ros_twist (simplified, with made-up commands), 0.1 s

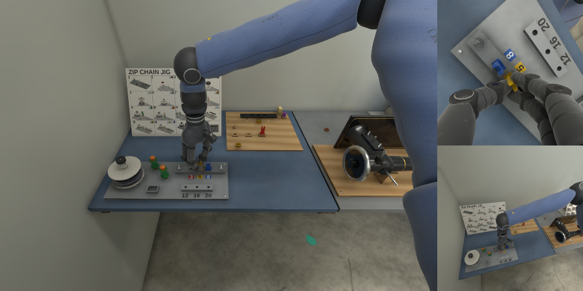R 635 20 53, -11 2 -99, -66 75 8, 0, tips 0 -8 176, 15 10 178, -15 6 176. Base. Head -5 43. Camera 139 -11 597, 73 -6 -68, -9 -100 0

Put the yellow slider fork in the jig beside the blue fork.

twist: {linear: {x: 0.002, y: 0.003, z: 0.007}, angular: {x: 0.00, y: 0.00, z: 0.00}}
gripper: {position: 0.000}
thumb: {thumb_x: 0.000, thumb_y: -0.026, thumb_z: 0.010}
index: {index_x: 0.000, index_y: 0.042, index_z: 0.019}
middle: {middle_x: 0.000, middle_y: 0.000, middle_z: 0.000}
cmd_vel: {linear: {x: 0.000, y: 0.000}, angular: {z: 0.00}}
head: {pan: 0.00, tilt: 0.00}
